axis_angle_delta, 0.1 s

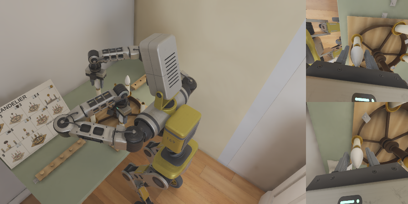R 530 2 187, 0 1 -100, -94 -35 -1, 51. L 241 94 183, 0 0 -100, 98 -18 0, 46. Base. Camera -285 627 1147, 36 -57 -74, -79 -61 8

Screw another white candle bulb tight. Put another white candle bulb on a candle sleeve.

right position: 0.0 0.0 -0.1; rotation: -0.26 0.83 -0.50 0.1; gripper: 6.1
left position: 0.0 0.0 0.0; rotation: -0.18 0.06 0.98 0.2
base: 0.0 0.0 0.0
